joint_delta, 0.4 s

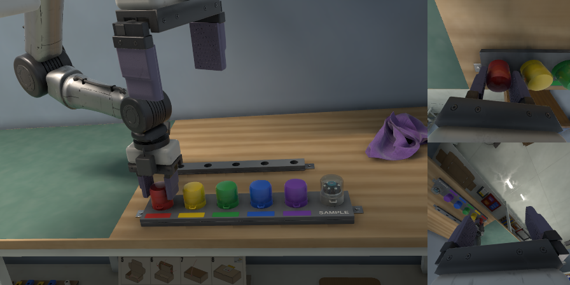R joints 79 11 -82 101 80 -97 89, 446 49 383, 0 0 -100, 0 -100 0, 94. L joints -39 6 1 125 6 -87 111, 155 263 54, 0 0 -100, 95 30 0, 43. Torso joints 550. Base. Camera 752 -289 500, -57 71 -41, 80 58 -11

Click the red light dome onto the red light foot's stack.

L500500500502500498500491 B500500500
